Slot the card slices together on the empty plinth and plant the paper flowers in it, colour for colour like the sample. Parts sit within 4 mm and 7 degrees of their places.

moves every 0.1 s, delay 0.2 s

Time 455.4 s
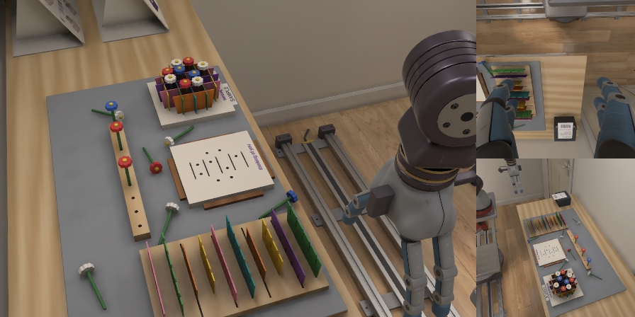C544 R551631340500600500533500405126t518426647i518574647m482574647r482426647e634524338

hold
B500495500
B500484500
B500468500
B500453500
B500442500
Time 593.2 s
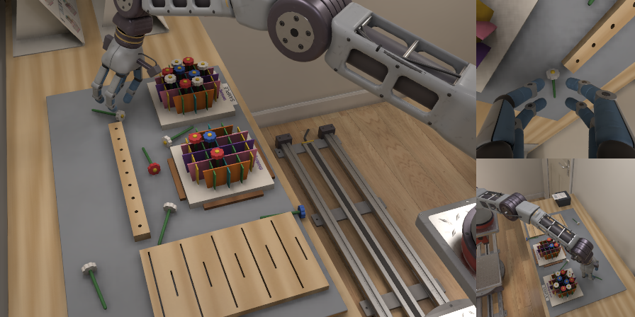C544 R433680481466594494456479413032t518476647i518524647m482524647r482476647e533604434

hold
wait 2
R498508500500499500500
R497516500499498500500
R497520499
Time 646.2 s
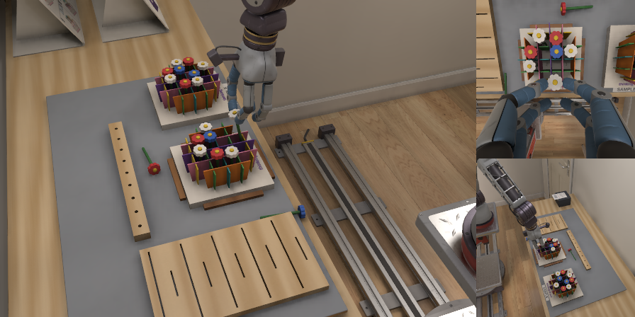C544 R508660446491600497467500594020t518482646i518518647m482515646r482485646e575538408

R502497501509501473500
R501497500506501482500
R498496499502500495500
R496494498498500505500
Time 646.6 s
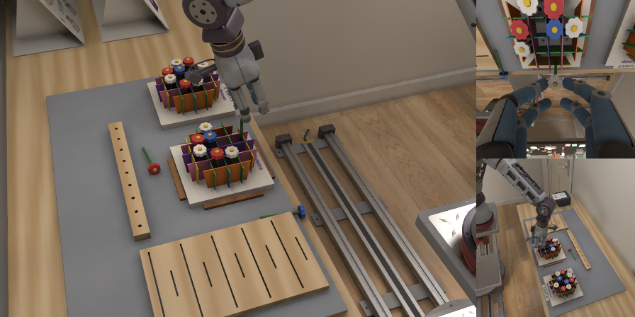C544 R510659447530595511468500595020t518482646i518518647m482515646r482485646e562545406

R495494498497500509500
R495496499498500508500
R497498499
R499499500499500502500
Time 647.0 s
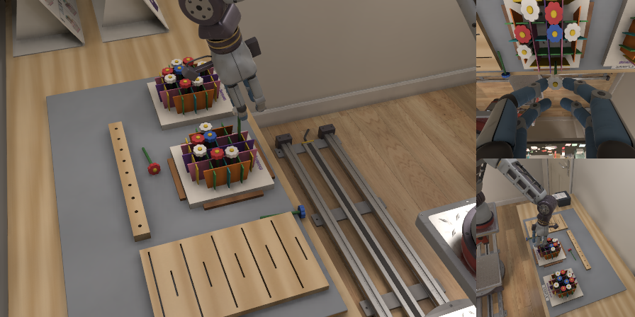C544 R508657447525596509468499595020t518482646i518518647m482515646r482485646e562545406

hold
hold
hold
hold
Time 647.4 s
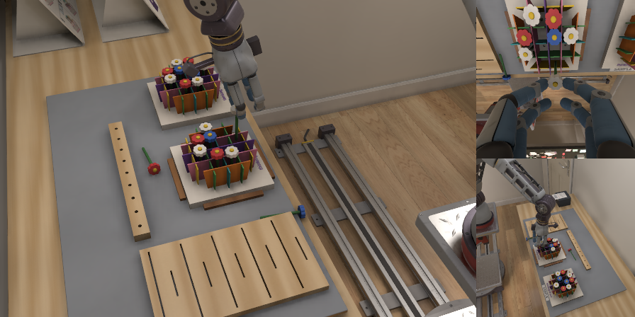C544 R508657447522597508468499595020t518482646i518518647m482515646r482485646e564544406

hold
R500509499
R500517499
R500522499
R500520500
R500518500
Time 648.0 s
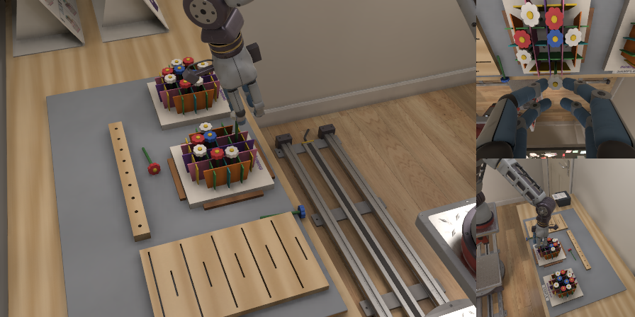C544 R508661446522597508468499595020t518482646i518518647m482515646r482485646e562545406

R500514499
R500509499
R500506500
R500503501
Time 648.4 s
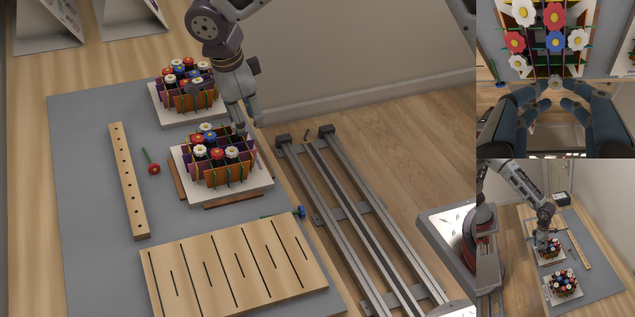C544 R508668446522597508468499595020t518482646i518518647m482515646r482485646e559547408

hold
R500500500
hold
hold
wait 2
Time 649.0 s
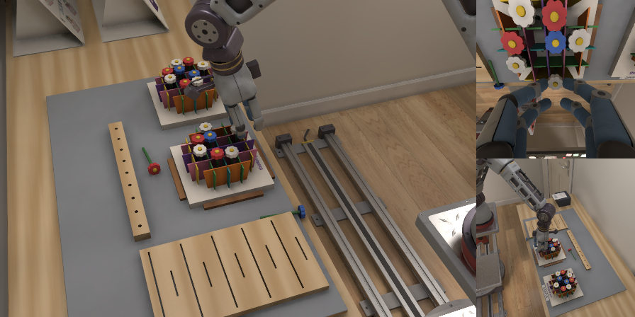C544 R508669446522597508468499595020t518482646i518518647m482515646r482485646e559548408

R500502500
R499504501
R499506501
R500505500
R500504500
hold
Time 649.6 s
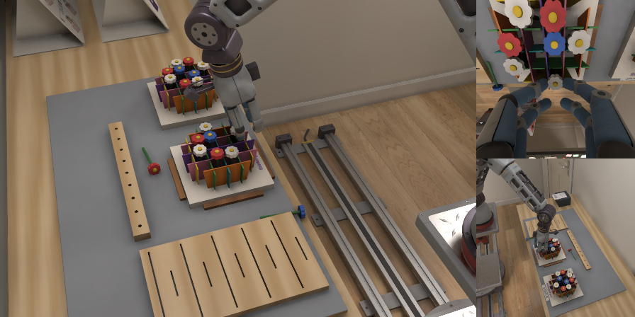C544 R507670446522597508468499595020t518482646i518518647m482515646r482485646e558549408

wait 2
Rt500501500
Ri500499500
Rt500499500i500501500
Rm500501500r500499500
Rt500498500i500501500m500502500r500498500
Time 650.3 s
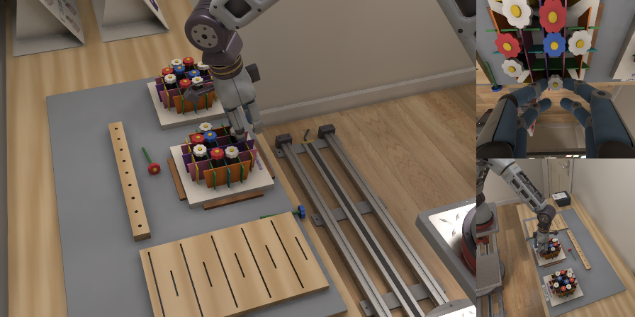C544 R507671446522597508468499595021t518481647i518519647m482515646r482485646e557549409

Ri500502500
Rt500497500i500503500m500504500r500496500
Ri500503500m500505500r500496500
Rr500496501
Rr500497501
Rm500502501
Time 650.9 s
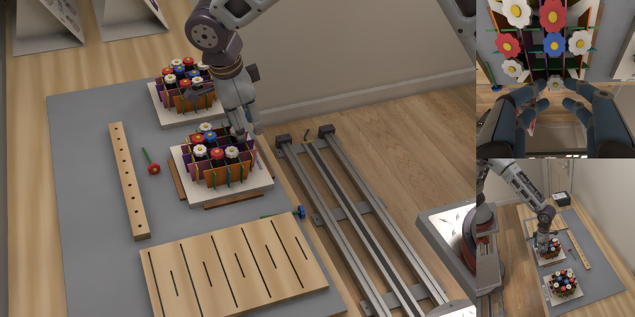C544 R507671446522597508468499595027t518478647i518522647m482519646r482481646e557549409

hold
Rr500499500
hold
hold
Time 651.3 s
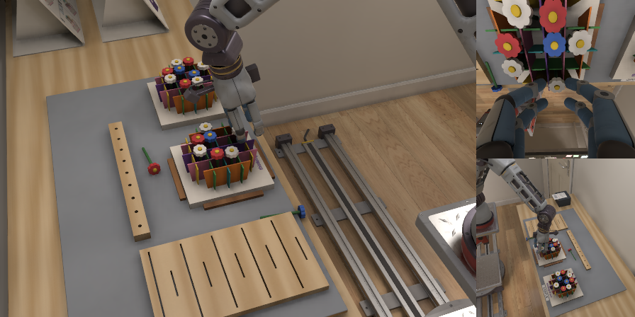C544 R507671446522597508468499595028t518478647i518522647m482522647r482479647e557549409

R500489500
R499479500500499500500t500502500i500497500m500497500r500502500
R493470499499493500500t500505500i500494500m500494500r500505500
R484472498497485501500r500505500
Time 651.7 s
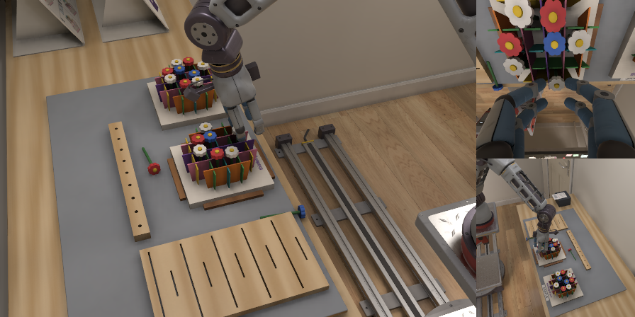C544 R507668446522597508468499595028t518478647i518522647m482522647r482478647e558549408

R471484497496473502500t500505500i500494500m500494500r500505500
R461499497495462503500t500501500i500497499m500497499r500502499
R454509496495455503500t500501500i500497499m500497499r500502499
R454510497496453503500r500501500
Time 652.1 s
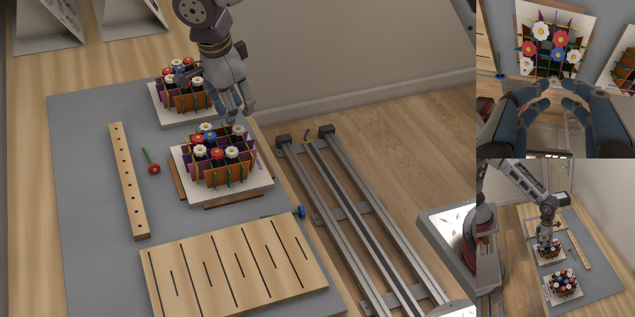C544 R499660446518598510444502583016t518484647i518516647m482516647r482483647e560546406

R453511496497453503500t500501500i500498500m500498500r500501500
R453511496498453503500
R454511496499454503500i500499500m500499500
R455511496500454502500t500501500
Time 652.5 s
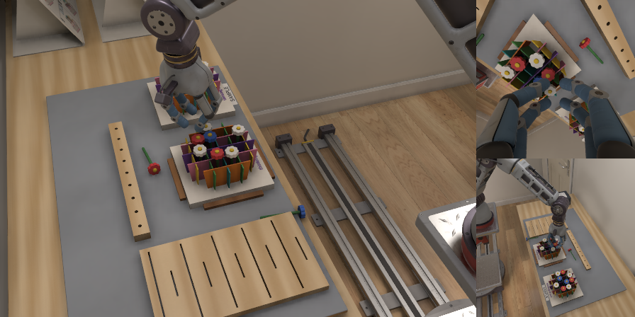C544 R480664444507599513405503532013t518484647i518514646m482513646r482485646e552553405

R460514497502456502500i500501500m500502500
R467519498502461502500
R478527498502476502500m500501500
R487532499501490501500i500501500
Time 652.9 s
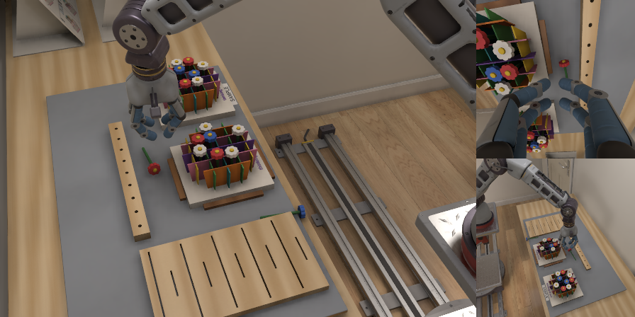C544 R463669442496599515404500470012t518485647i518513646m482514646r482485646e543560405

R494528499
R498520501
R500511500
R501504500
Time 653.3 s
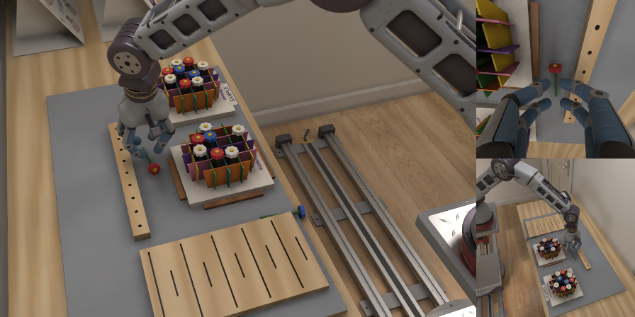C544 R457680442493599515410500456013t518485647i518514646m482514646r482485646e538568406

hold
hold
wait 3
R499508502
R499517503500501500500
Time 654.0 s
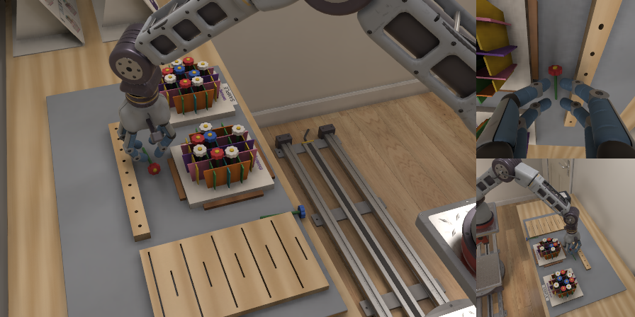C544 R458682442493599515410500457013t518485647i518514646m482514646r482485646e537569406

R499521503
R499516502
R499509501
R500504500
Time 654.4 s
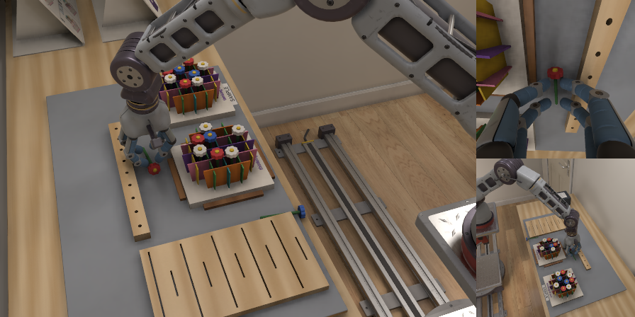C544 R457687443493599515410500457013t518485647i518514646m482514646r482485646e535572408

hold
Rt500503500i500497500m500497500r500502500
Rt500505500i500495500m500496500r500504500
Rt500505500m500496500
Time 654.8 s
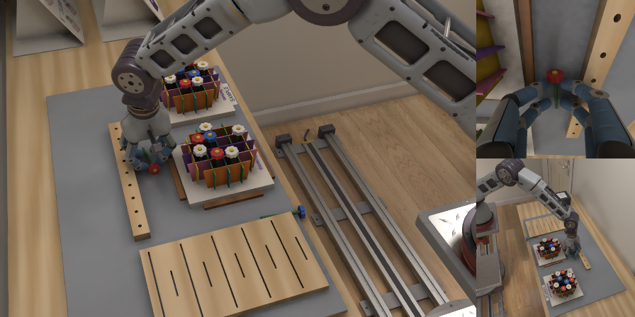C544 R457690443493599515410500457013t518485647i518514646m482514646r482485646e534573408

Rt500505500i500495500m500496500r500504500
Rt500505500i500495500m500496500r500504500
Rt500500499i500500499m500496500r500504500
Rt500499499i500500499m500495500r500504500
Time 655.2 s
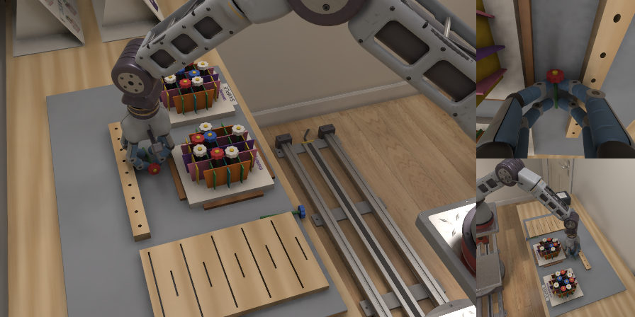C544 R457690443493599515410500457004t518491647i518510647m482510646r482489646e534573408

Rr500504500
Rr500504500
Rt500504499i500495498m500496498r500504498
Rm500495497
Rr500504498
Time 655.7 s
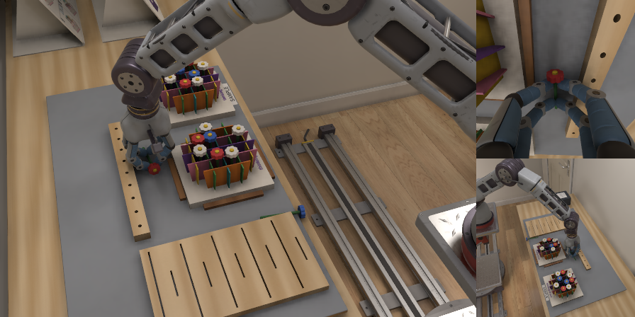C544 R457690443493599515410500457005t518490646i518510646m482506647r482493647e534573408

Ri500495498
hold
hold
hold
R500493502499504500500
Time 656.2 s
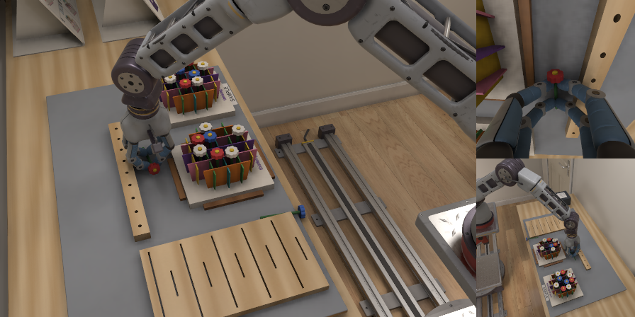C544 R457690443493599515410500457002t518491646i518510646m482506646r482493646e534573408

R501488504499509500500
R502489508499521500500
R503496511498534499500
R504500515498544499500
R505500516499547499500
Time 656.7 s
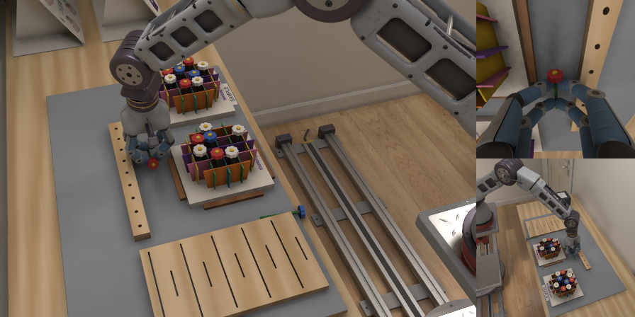C544 R457686445495599515405499470002t518491646i518509646m482506646r482493646e535572408

R505500517501548499500
R505500517502548499500
R504501515502544499500
R503502511502537499500
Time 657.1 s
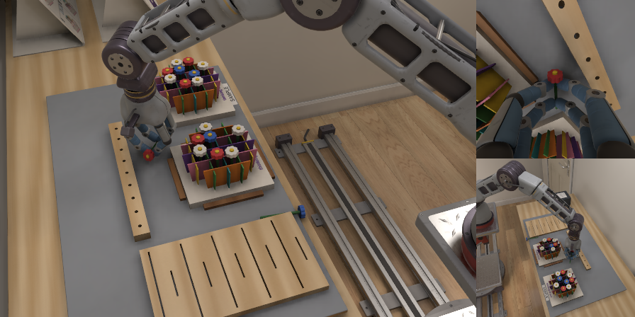C544 R460686451505599513405501532002t518491646i518509646m482506646r482493646e533578412

R502507507502524499500
R501510504501511500500
R501509502501503500500
hold
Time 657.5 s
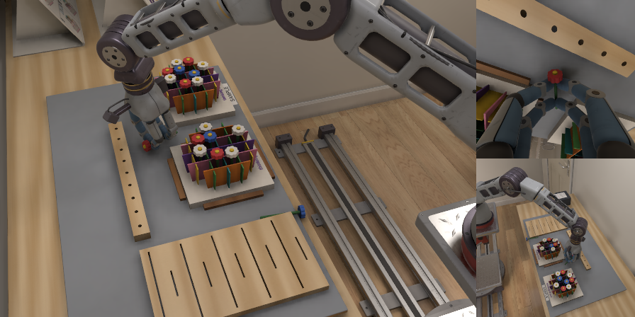C544 R461687456513599511433500575002t518491646i518509646m482506646r482493646e531584415

R500500500500500500500
hold
hold
Rt500502499i500498499m500498499r500502499
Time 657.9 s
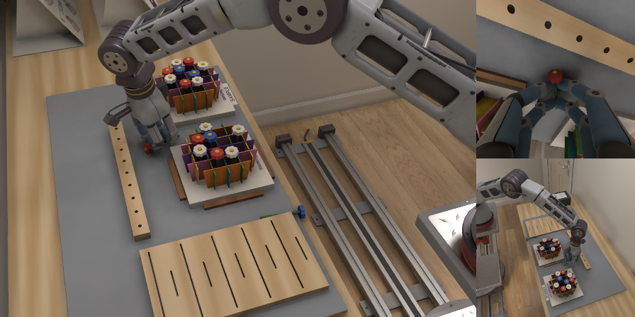C544 R461689456513598511435500576002t518491646i518509646m482506646r482493646e531585416

Rt500499500i500500501m500499500r500501500
Ri500501500m500501500r500499500
Rt500499500r500499500
Rt500499500i500501500m500501500r500498500
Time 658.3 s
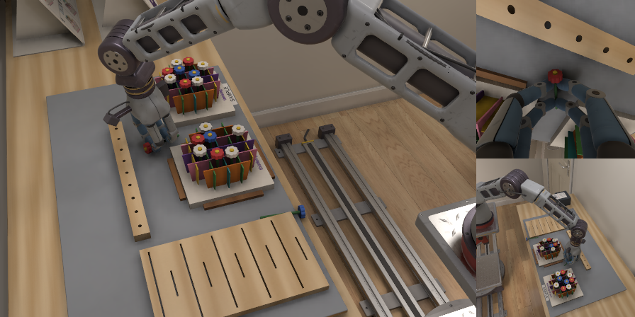C544 R461689456513599511436500576003t518491646i518510646m482506646r482493646e531585416

Rt500498500i500502500m500501500
Rt500496500i500504500m500504500r500496500
Rt500497500m500506500r500495500
Rm500506500
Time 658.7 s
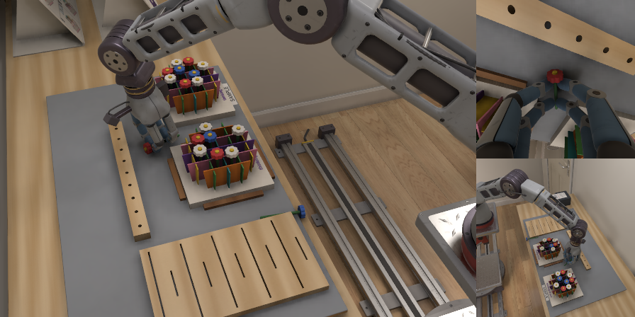C544 R461689456513599511435500576006t518489646i518511646m482507646r482491647e531585416

Rt500499500
hold
hold
Rm500501500
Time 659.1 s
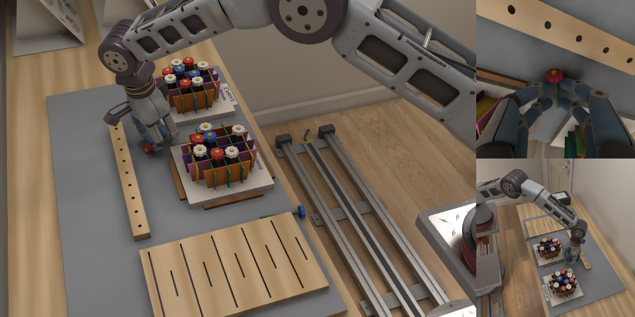C544 R461689456513599511435500576012t518486646i518514646m482513646r482486647e531585416

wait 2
R500489500
R499478499501500499500t500498500i500502500m500502500r500498500
R494469496506500493500t500494500i500506500m500506500r500494500
R490471492511500486500t500491500i500509500m500509500r500491500
R486481488516500480500r500492500
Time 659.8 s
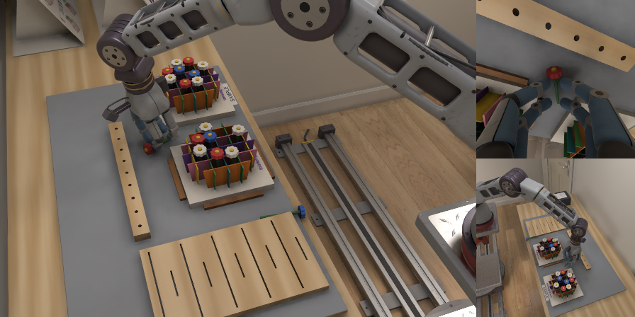C544 R461685456513598512435500576013t518485646i518515646m482515646r482486647e531583415

R486494488518500478500
R488508490514500483500
R494513494m500501500
R499511498502500498500
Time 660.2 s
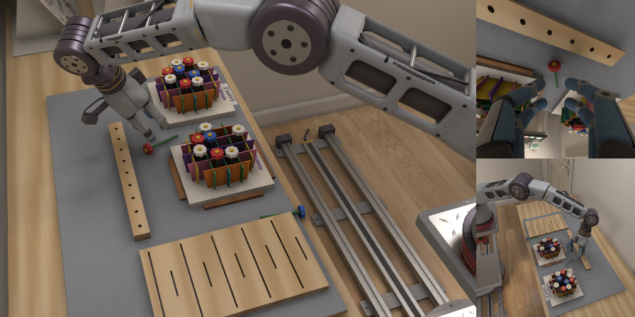C544 R457677453535589529435500576030t518477646i518523646m482523646r482477647e522596408

hold
hold
hold
hold
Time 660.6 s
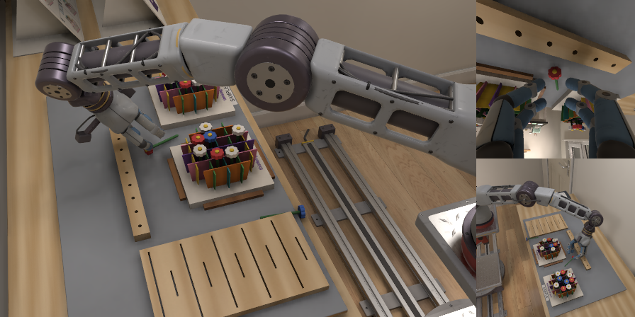C544 R456680451541584535435500576031t518476646i518524646m482524647r482476647e519606405

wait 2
R501506501500497500500
R502512501500494500500
R503514501500495500500
R503513502500497500500
R502511503
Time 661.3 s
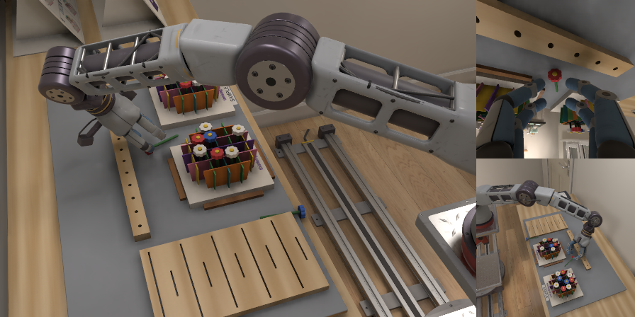C544 R456683452540584536433500574031t518476646i518524646m482524647r482476647e519605405

R502509502
R501505501
hold
hold
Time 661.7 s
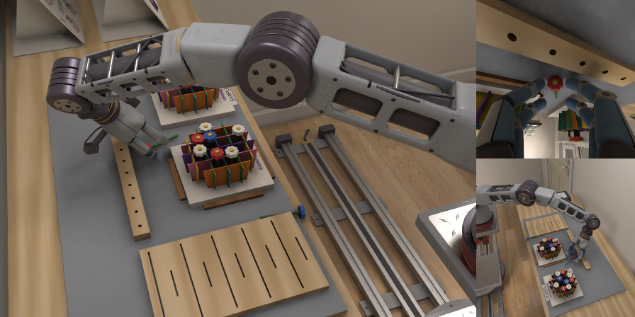C544 R457687452539584537431500572031t518476646i518524646m482524647r482476647e519605405

R500500500t500503500i500497500m500497500r500504500
Rt500507500i500494500m500493500r500507500
Rt500510500i500491500m500490500r500510500
Rt500505500i500496500m500495500r500505500
Rt500499500i500501500m500495500r500505500
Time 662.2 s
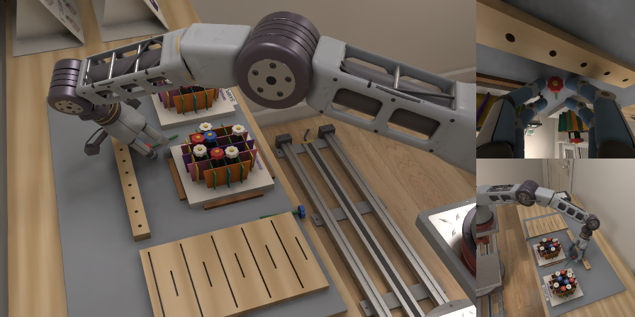C544 R457688453539584537431500572026t518479646i518521646m482521647r482479647e519605405

Rt500502499i500497499m500499499r500501499
Ri500497499
hold
hold
hold
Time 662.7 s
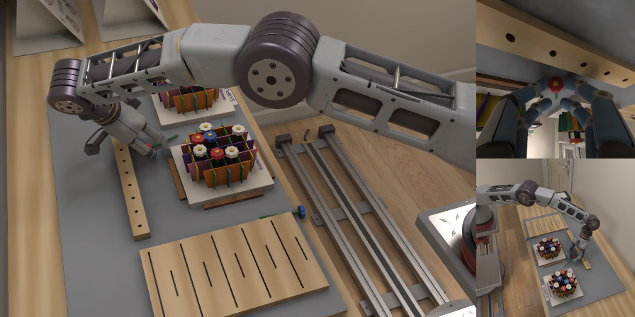C544 R457688453539584537431500572021t518482647i518519647m482515646r482486646e519605405

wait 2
R500492500
R500482500
R500471500
R502466500499500501500
R510461500490500505500
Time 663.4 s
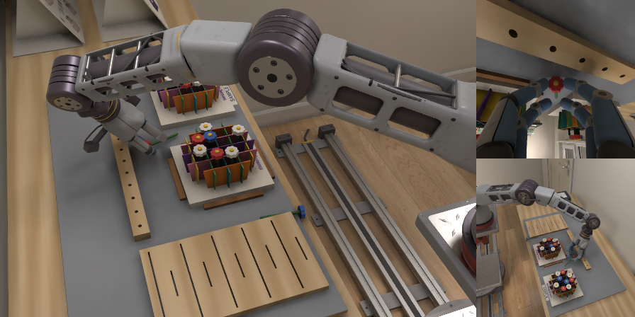C544 R457685453539584538431500572020t518483647i518519647m482515646r482486646e520603405

R520459500480501510500
R530462501472503517500
R537469499468505523500
R543471498469510530500
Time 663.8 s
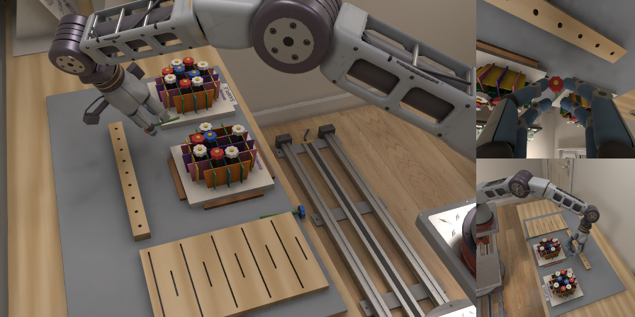C544 R461670452533591526431505572020t518483647i518519647m482515646r482486646e526587408

R545472497473515534500
R547471496480522535500
R547472495487528534500
R539484495493527527500
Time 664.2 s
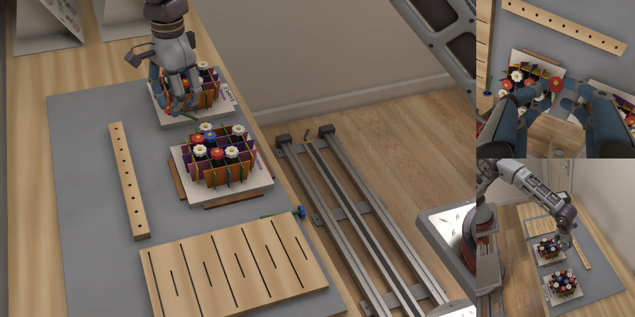C544 R476658450497599486436509576020t518483647i518519647m482515646r482486646e552557416

R527502497498521517500
R513517498499512507500
R506518499
R501514500
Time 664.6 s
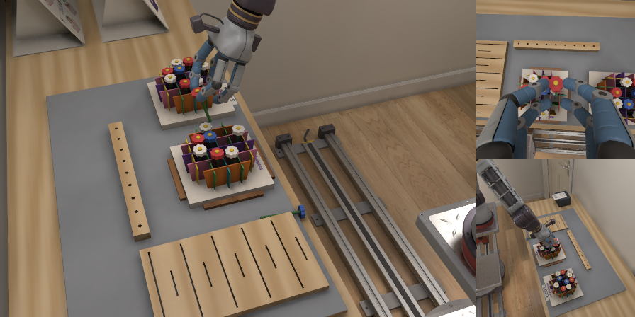C544 R490652449455588483464500593020t518483647i518519647m482515646r482485646e576540412

hold
R500501500
hold
hold
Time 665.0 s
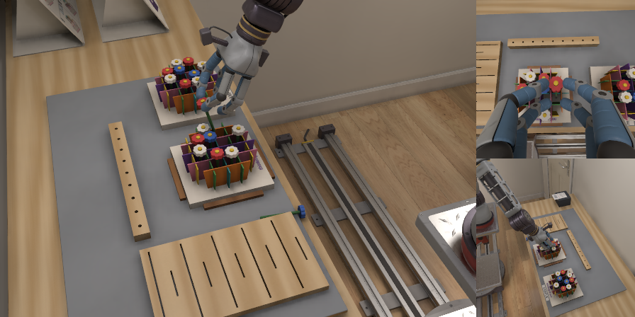C544 R491657448453587484468500595020t518483647i518519647m482515646r482485646e575540413

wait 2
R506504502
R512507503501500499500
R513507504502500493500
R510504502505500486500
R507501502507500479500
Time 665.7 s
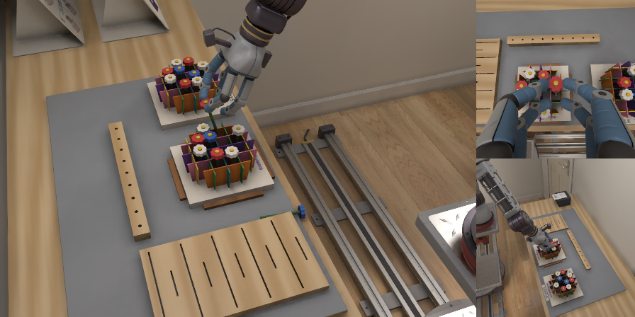C544 R493659449453587484468500595020t518483647i518519647m482515646r482485646e576540414

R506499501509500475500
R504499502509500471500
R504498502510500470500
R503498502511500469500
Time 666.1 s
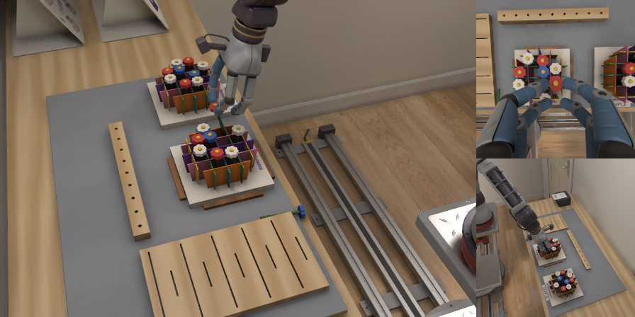C544 R498660450476597492467500595020t518483647i518519647m482515646r482485646e572541411

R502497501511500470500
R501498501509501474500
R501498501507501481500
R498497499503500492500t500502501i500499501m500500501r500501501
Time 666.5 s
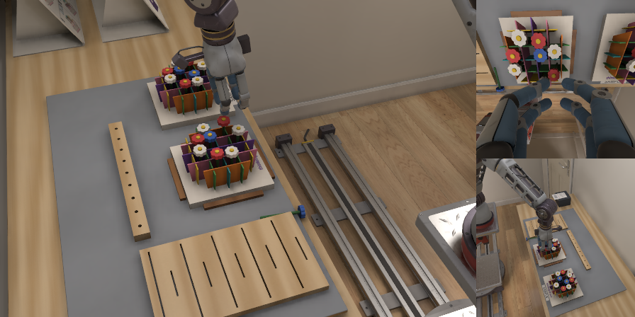C544 R500659451517598507467499594017t518484646i518517646m482515646r482485646e560548409

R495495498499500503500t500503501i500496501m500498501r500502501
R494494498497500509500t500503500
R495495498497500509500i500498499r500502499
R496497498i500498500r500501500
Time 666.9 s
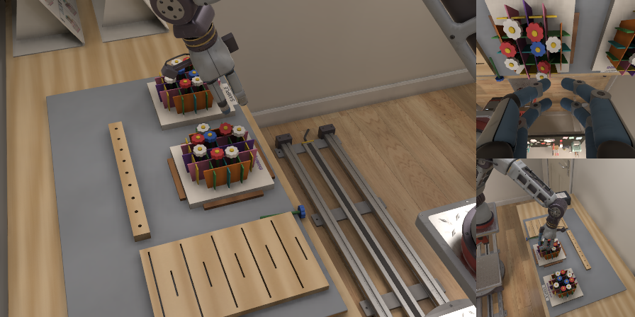C544 R500657451530595511468499595014t518486647i518516647m482515646r482486647e555551409

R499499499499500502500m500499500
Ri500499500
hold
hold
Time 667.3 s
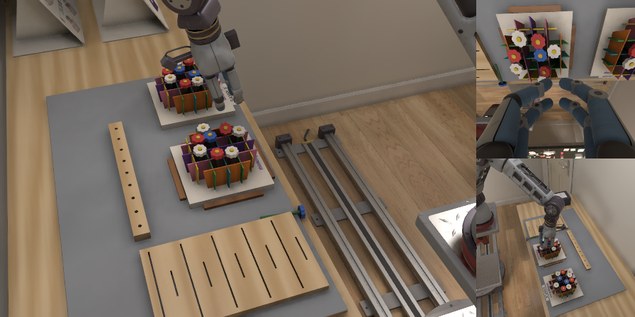C544 R498656451523597509468499595010t518488646i518513647m482513647r482488646e557549408

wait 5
R501500496506497500500t500497500i500503500m500503500r500497500
R502500491512493501500t500493500i500507500m500507500r500493500
R504501486520489501500t500490500i500510500m500510500r500490500
R505503486525487501500t500491500i500509500m500509500r500491500
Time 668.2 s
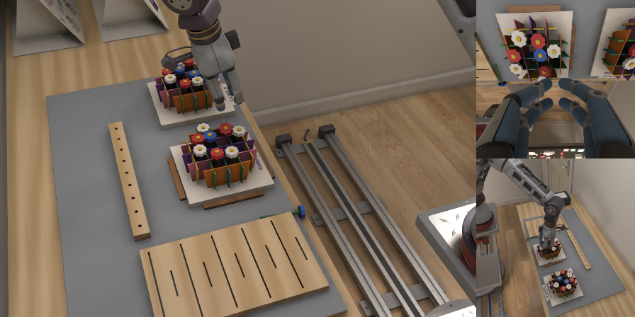C544 R498656451523597511467497594010t518487646i518513646m482513647r482487647e558549407

R505506484524487501500
R504509486519489502500
R502511491510494501500
R501512495
